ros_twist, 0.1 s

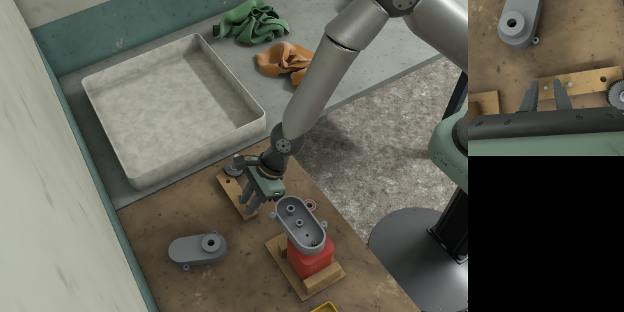R 599 -193 44, 50 -3 -87, -7 -100 0, 24. Camera 832 335 987, -23 -57 -79, -87 48 -9

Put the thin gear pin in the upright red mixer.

twist: {linear: {x: 0.001, y: 0.004, z: -0.001}, angular: {x: 0.00, y: 0.00, z: 0.00}}
gripper: {position: 0.024}
